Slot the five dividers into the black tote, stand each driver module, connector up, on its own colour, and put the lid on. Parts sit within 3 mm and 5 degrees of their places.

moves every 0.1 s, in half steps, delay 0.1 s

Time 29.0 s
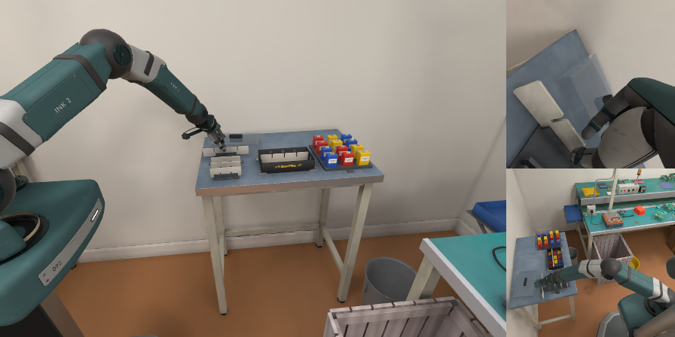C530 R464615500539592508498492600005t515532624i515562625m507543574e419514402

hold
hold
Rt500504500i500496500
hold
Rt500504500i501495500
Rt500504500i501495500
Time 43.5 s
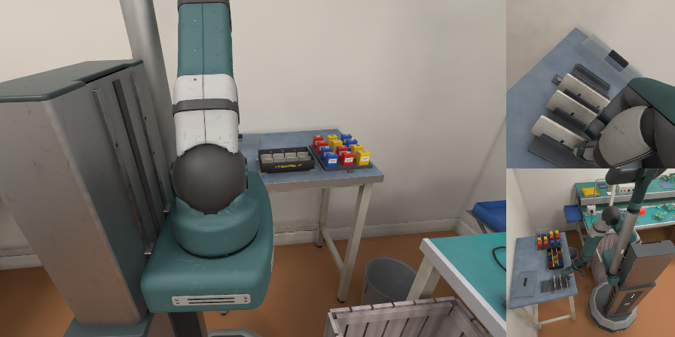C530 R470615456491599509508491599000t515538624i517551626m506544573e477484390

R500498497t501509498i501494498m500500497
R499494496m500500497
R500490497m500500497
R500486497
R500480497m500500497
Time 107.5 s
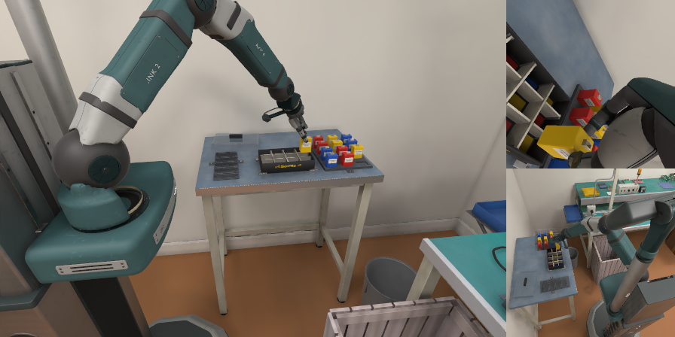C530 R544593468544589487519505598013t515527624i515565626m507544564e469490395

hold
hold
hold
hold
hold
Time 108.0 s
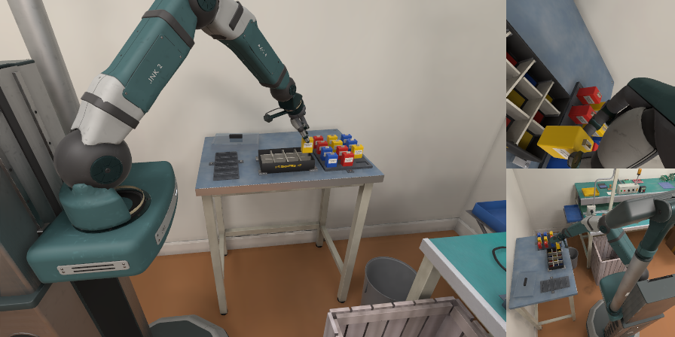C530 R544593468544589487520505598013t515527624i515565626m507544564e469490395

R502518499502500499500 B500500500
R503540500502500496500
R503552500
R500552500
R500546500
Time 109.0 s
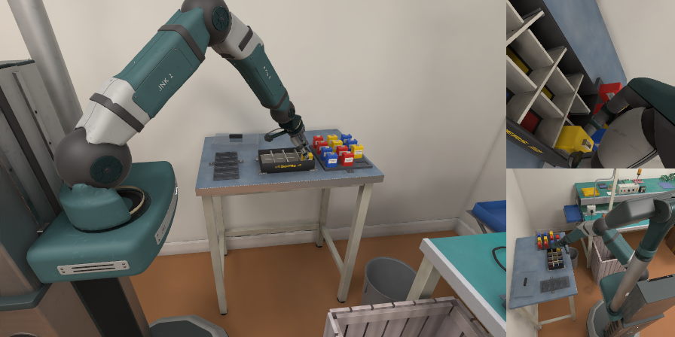C530 R545609468546588488520504598013t515527624i515565626m507544564e474499400

hold
Rt500503499i500496499
Rt499500500i500499500
Rt500498500i500502500
Rt500497500i500504500
hold
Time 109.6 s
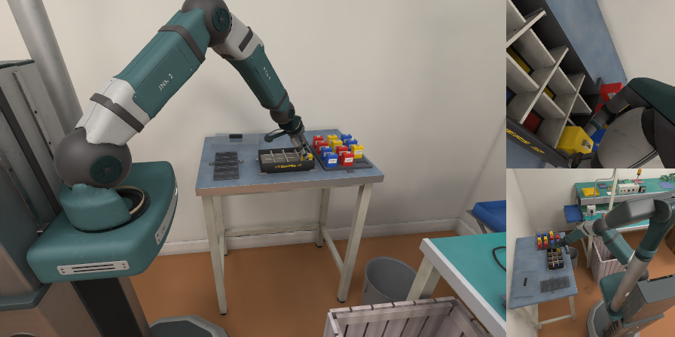C530 R545609468546588488520503598016t515525625i515567626m507544564e474499400

Ri500503500m500500501
Rt500501500i500501500m500499505
Rt500501500m500500506
Ri500499500m500500506
Rm500500502
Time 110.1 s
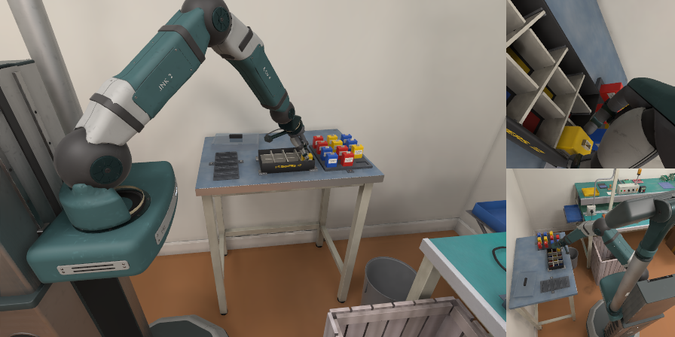C530 R545609468546588488520503598017t515525625i515570626m507544570e474499400

R500498500m500500502
R500494500m500500502
R500488500
R499480498m500500502
R488470494500502503500t500496500i500504500
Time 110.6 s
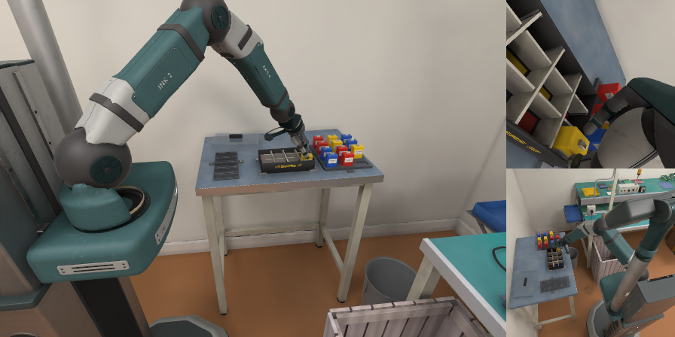C530 R544607468546588488519503598017t515525625i515569626m507544573e473497400

R471462484500504507500
R467466482499504508500m499500501
R482482489
hold
hold
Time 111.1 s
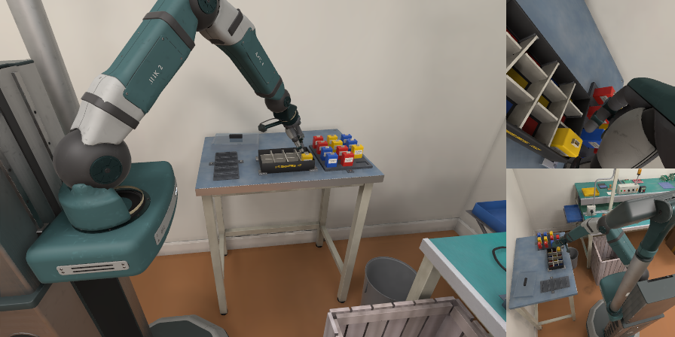C530 R539601465542590486521505598023t515521625i515573626m506544574e469491396

hold
B504500500
B514500500
B529500500
B543500501
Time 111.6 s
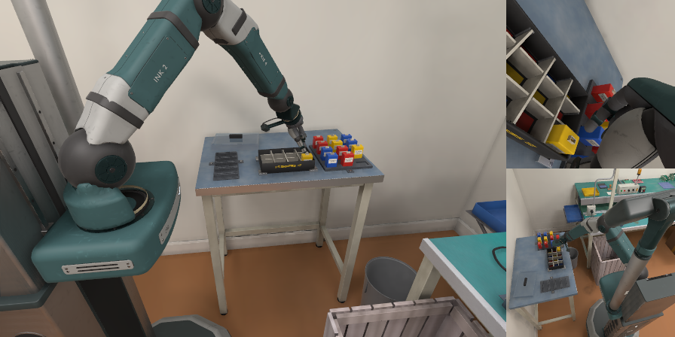C530 R547601465542590486522505598023t515521625i515573626m506544574e475491397

B552500501
B557500501
B558500501
B555500501
B546500500
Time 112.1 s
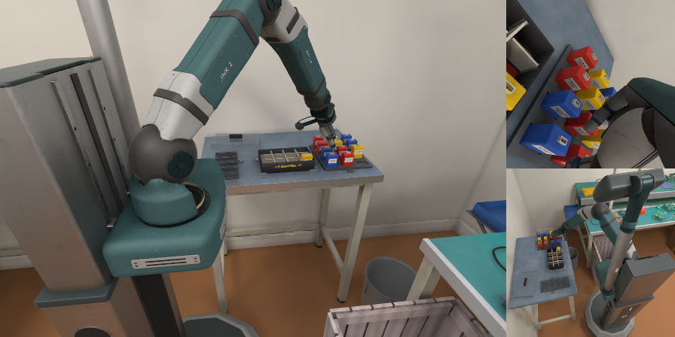C530 R577601467541590486521505598023t515521625i515573626m506544574e504491399

B534500500
B519500500
hold
hold
hold
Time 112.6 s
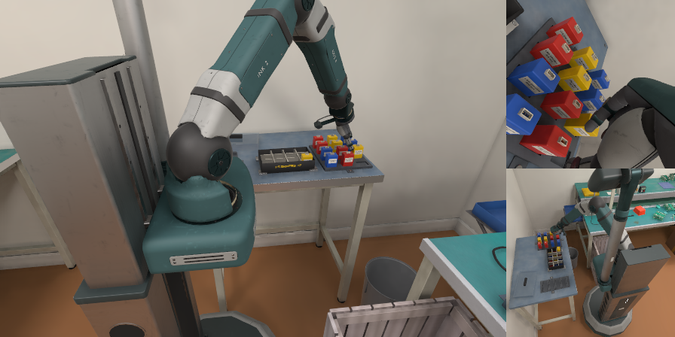C530 R583601468542590486521505598023t515521625i515573626m506544574e514491399

hold
hold
hold
R497520500
R494540499
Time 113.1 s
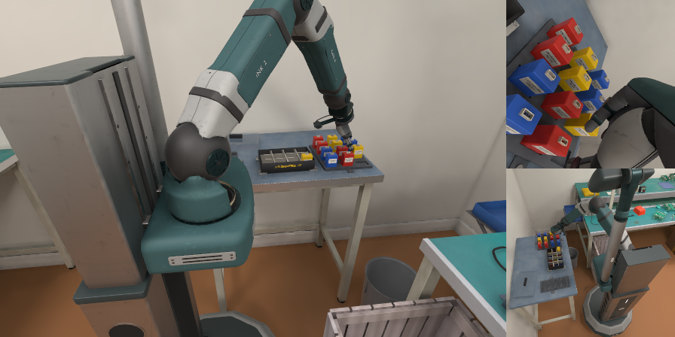C530 R584602468542590486521505598023t515521625i515573626m506544574e514492400

R497544500
R498532501
R499516498
R500504500
hold
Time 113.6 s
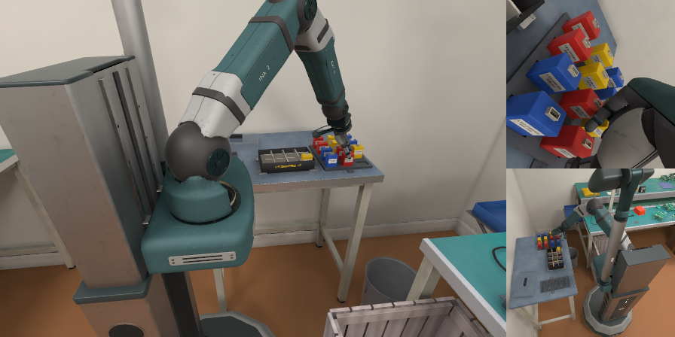C530 R583609468542590486521505598023t515521625i515573626m506544574e516495402

Rt500506500i500493500
hold
Rt500506500i500492499
Rt500505500i500492499
Rt500500499i500498500
Rt500504499i500495499m500500499
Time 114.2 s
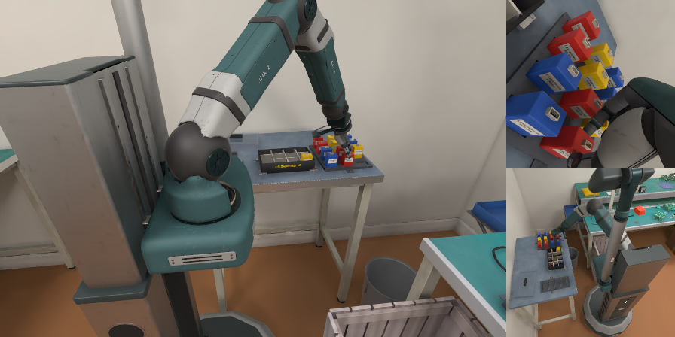C530 R583609468542590486521505598014t515526625i515566626m506544574e516495402

R499498498t501507498i501493498m501500497
R499488498
R500474500t501508498i501493498m500500497
R500452500m500500497
R498434501t500507499m500500497
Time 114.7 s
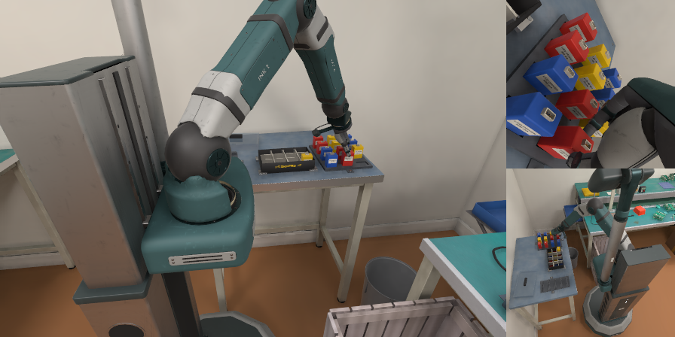C530 R583604468542590487521505598012t516527624i516565626m506544570e514492400

R483434508500498500500m500500497
R468446514500496500500
R476468511500496500500m500500497
hold
R500498500
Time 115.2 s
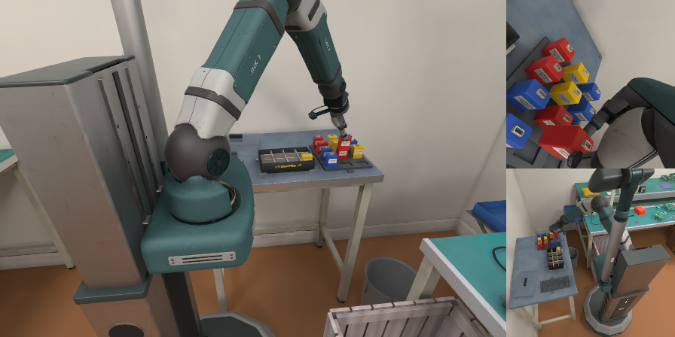C530 R579592470542590488519504598012t516527624i516565626m507544566e509486397

hold
hold
R500500500
B497500500
B486500500
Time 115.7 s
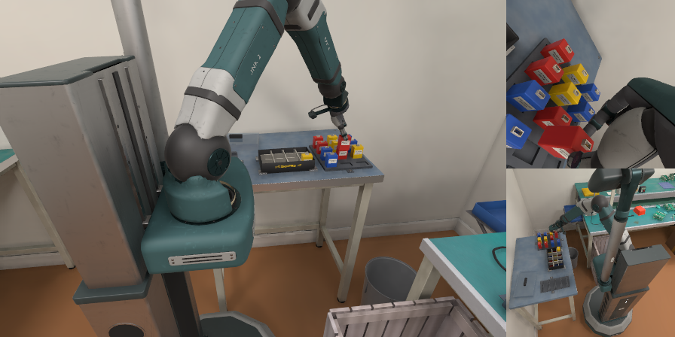C530 R578593470542590488519504598012t516527624i516565626m507544565e509486397

B472500500
B458500500
B448500500
B442500500
B441500500
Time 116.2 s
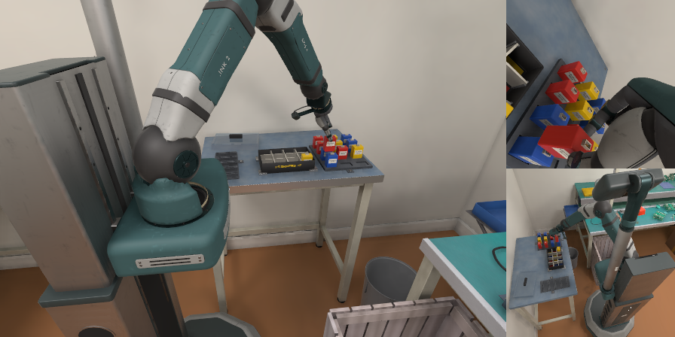C530 R559593469542590488519505598012t516527624i516565626m507544565e486486395

B444500500
B450500499
Rt499507498m500501499 B461500499
B474500500
hold
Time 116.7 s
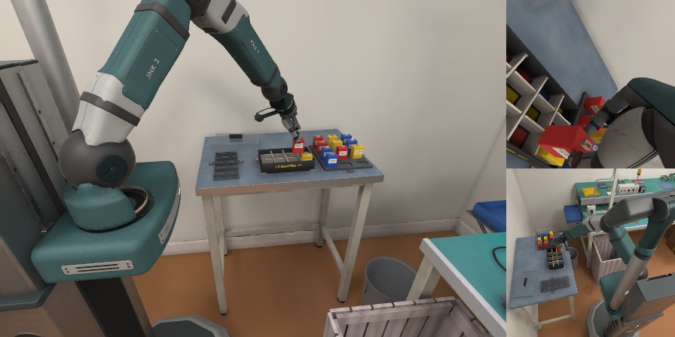C530 R532592467542590488519504598013t515527624i516565626m507545565e462486394

hold
hold
hold
hold
R503518500
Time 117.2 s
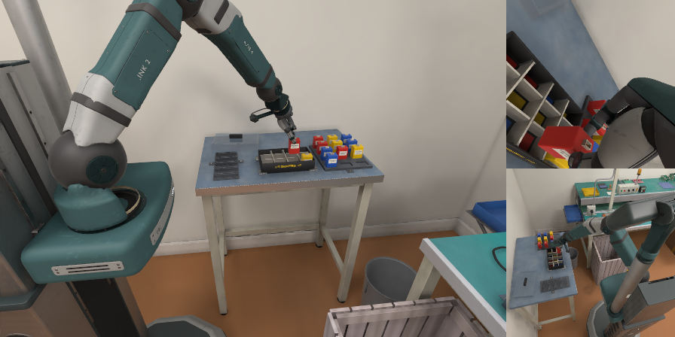C530 R532592467542590488519504598013t515527624i516565626m507545564e462486394

R504540502
R501552502
R500552500
R499546498
R500538500
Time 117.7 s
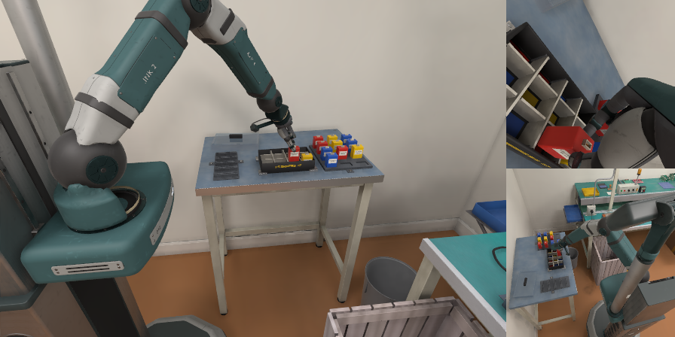C530 R532604467542590488519505598013t515527624i515565626m507545564e466492398

R500530500
R500518500
R499508498
hold
hold
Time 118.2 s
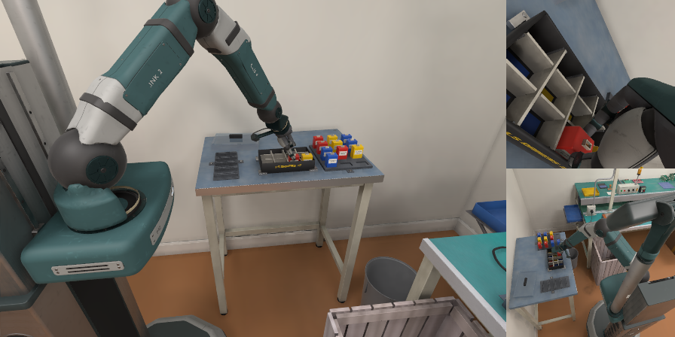C530 R532609467542590488519505598013t515527624i515565626m507545564e468495400

Rt500503499i500496499
Rt500501500i500499500
Rt500498500i500502500
Rt500498500i500502500
hold
Ri500501500
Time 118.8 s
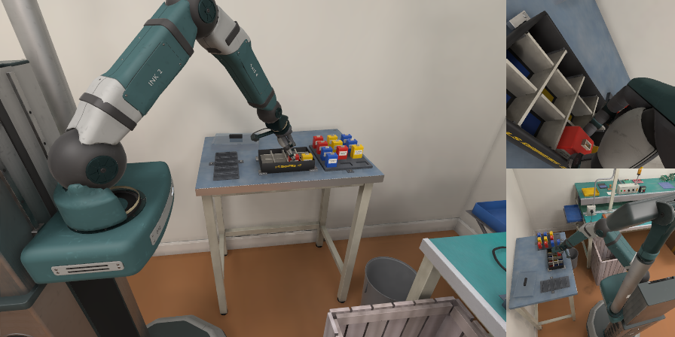C530 R532609467542590488519504598016t515525624i515567626m507545564e468495400

Ri500502500m500499504
Ri500501500m500499507
R500498500m500499507
R500494500m500500502
R500488500m500500502
R499480498m500500502
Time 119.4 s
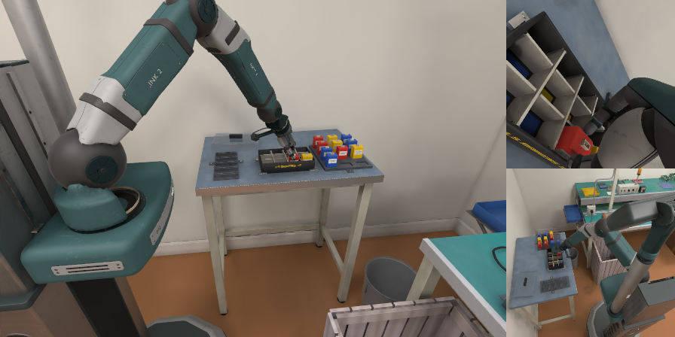C530 R532608467542590488519504598017t515525624i515569626m507544571e467494399

R492472496t501496501i500504500
R477466492501502504500m499500502
R460468487500504507500t500496500
R447480482502504509500m500500501
R455492486500504507500
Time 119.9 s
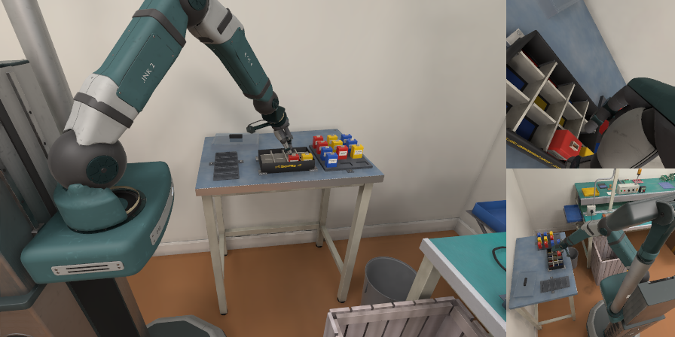C530 R524601465538592488520504598023t515521624i515573626m506543574e461487395

R478500494
R494502499
R500500500
R500498500500500500500
B503500500
